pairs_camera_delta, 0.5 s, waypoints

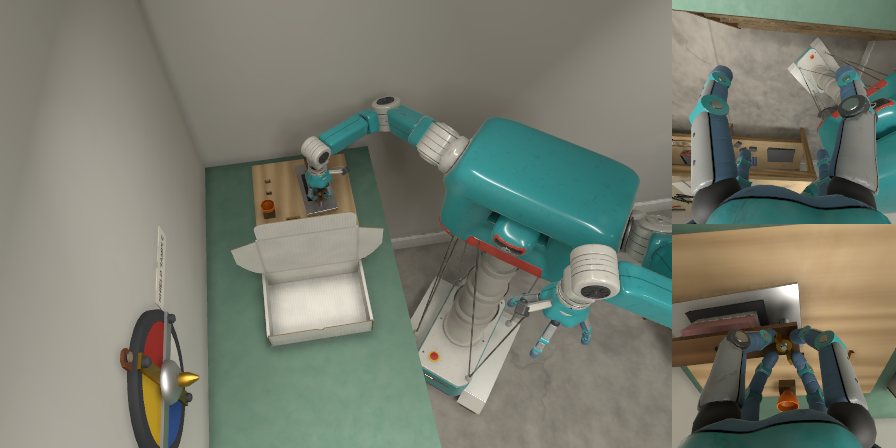R -54 -105 1664, 3 53 85, -64 66 -39, 26, tips 0 -20 123, 18 0 123, 0 20 123, -19 0 123. L 411 188 958, 3 53 85, -85 -44 30, 126, tips 0 73 123, 73 0 123, 0 -73 123, -73 0 123. Base. Camera 2310, -2 -53 -85

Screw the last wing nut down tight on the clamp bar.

R: position x=+1 y=+1 z=+0 rotation rx=+0.0 ry=+1.3 rz=+1.9 grip=-15 thumb thumb_x=+0 thumb_y=+2 thumb_z=-1 index index_x=+1 index_y=+0 index_z=+0 middle middle_x=+0 middle_y=-3 middle_z=-1 ring ring_x=+0 ring_y=+0 ring_z=+0 | L: position x=+0 y=+1 z=+0 | base forward=+0 left=+0 turn_left=+0.0
